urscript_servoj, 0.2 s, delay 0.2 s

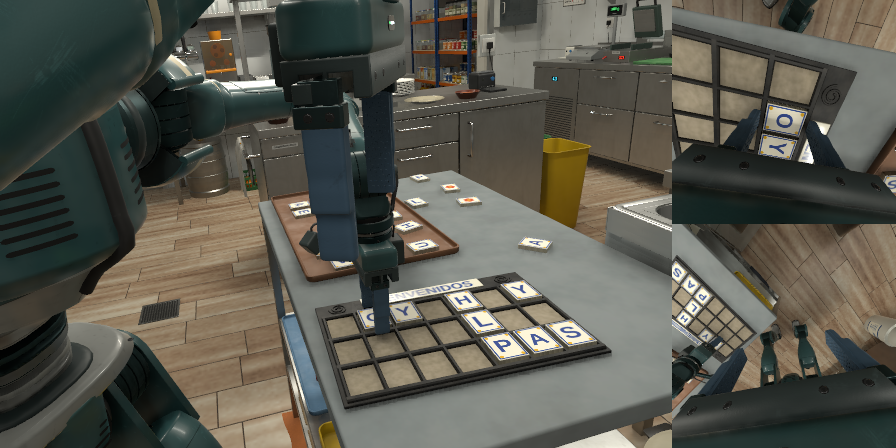R joints 99 21 -67 96 -78 115 -101, 412 -61 302, 0 0 -100, 0 -100 0, 110. L joints 87 65 -106 128 76 -76 -88, 336 248 24, 0 0 -100, -45 89 0, 65. Torso joints 411. Base. Camera 488 -353 404, -29 89 -36, 96 28 -9
servoj([1.7225, 0.3640, -1.1621, 1.6683, -1.3662, 2.0113, -1.7616]) # right
rq_move(0) # right
servoj([1.5097, 1.1373, -1.8572, 2.2399, 1.3333, -1.3225, -1.5344]) # left
rq_move(105) # left
set_torso([0.411])
set_base([0.000, 0.000, 0.0000])

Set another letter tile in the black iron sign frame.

servoj([1.5372, 1.1605, -1.8356, 2.2599, 1.3692, -1.3537, -1.5385]) # left
set_base([0.000, 0.000, 0.0001])
